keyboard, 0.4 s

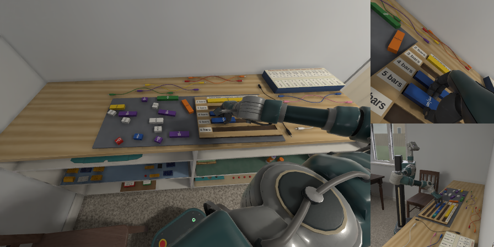R 186 501 415, 0 100 6, -8 -6 99, 21, tips 15 28 124, 24 64 125, 6 64 125, -10 43 56, -22 42 51. Base. Head -32 52. Camera 538, 0 79 61, 100 0 0

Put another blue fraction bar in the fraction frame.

> a1 f1 s1 z6 thumb -1 -20 5 index 1 12 3 middle 1 12 4
